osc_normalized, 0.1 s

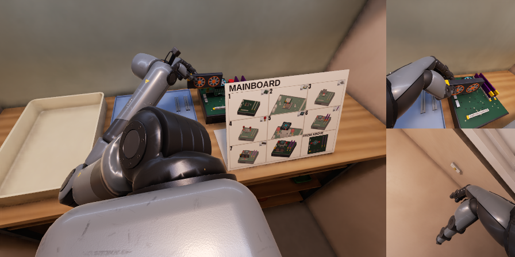R 513 -296 404, 79 61 -4, 61 -79 8, 96, tips 17 -13 122, 29 106 123, 6 107 125, -18 107 121. L 186 674 183, 76 -2 -65, -3 -100 0, 9, tips 16 -34 123, 25 -60 124, 6 -60 124, -13 -42 57. Head 79 49. Camera 65 77 578, 13 64 -76, 98 -19 0

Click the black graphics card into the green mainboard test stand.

[0.000, 0.000, 0.000, 0.000, 0.000, 0.000, -1.00, 0.000, 0.000, 0.000, 0.000, 0.000, 0.000, 0.000, 0.000, 0.000, 0.000, 0.000, 0.000, 0.114, -0.087, -0.037, 0.000, 0.000, 0.000, 1.00, 0.000, 0.000, 0.000, 0.000, 0.000, 0.000, 0.000, 0.000, 0.000, 0.000, 0.000, 0.000, 0.000, 0.000]
